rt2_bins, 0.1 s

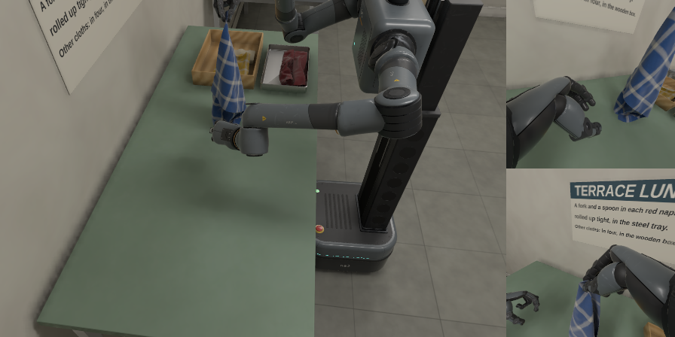R 559 47 443, 9 59 -80, 98 8 17, 0, tips 17 39 125, 24 53 125, 6 49 125, -14 43 56. L 523 281 186, -8 -70 -71, -98 18 -6, 35, tips 17 -21 123, 26 -72 124, 6 -72 125, -13 -41 67. Base. Camera 391 1151 963, 5 -68 -73, -100 -8 1

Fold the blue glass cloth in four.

0 128 128 128 128 128 128 255 128 128 128 128 128 128 128 128 128 128 128 128 128 128 128 128 128 128 163 128 128 128 128 128 128 128 128 128 128 128 128 128 128 128
